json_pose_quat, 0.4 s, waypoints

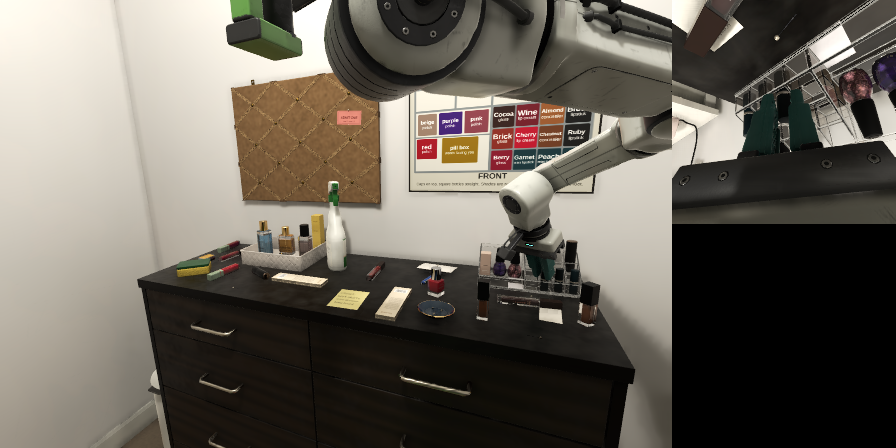R 907 -192 56, 43 -26 -87, 51 86 0, 16. Base. Camera 16 -87 361, 88 43 -22, 43 -90 -5
{"arm": {"position": [0.907, -0.192, 0.056], "rotation": [0.249, 0.252, 0.932, -0.069], "gripper": 0.016}, "base": [0.000, 0.000, 0.000]}

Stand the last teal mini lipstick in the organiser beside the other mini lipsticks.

{"arm": {"position": [0.907, -0.192, 0.055], "rotation": [0.249, 0.249, 0.933, -0.068], "gripper": 0.031}}
